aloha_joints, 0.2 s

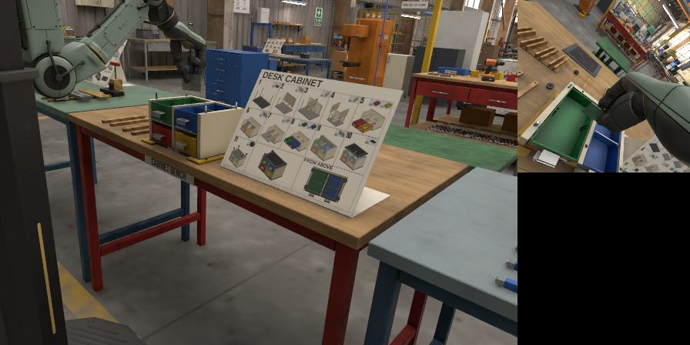R joints 27 -4 137 -5 -93 -2, 452 -197 1079, 0 -10 -99, 88 -48 5, 0, tips 19 47 148, 30 64 150, 8 64 150, -14 52 67. Torso joints 793. Base. Camera -696 -724 1233, 91 23 -34, 26 -96 6
[0.478, -0.070, 2.386, -0.085, -1.616, -0.044, 0.00, 0.019, 0.047, 0.148, 0.030, 0.064, 0.150, 0.008, 0.064, 0.150, -0.014, 0.052, 0.067, 0.793, 0.000, 0.000, 0.000]

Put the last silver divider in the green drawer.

[0.344, -0.089, 2.379, -0.159, -1.602, 0.045, 0.00, 0.019, 0.059, 0.144, 0.029, 0.059, 0.147, 0.007, 0.057, 0.147, -0.014, 0.052, 0.067, 0.793, 0.000, 0.000, 0.000]
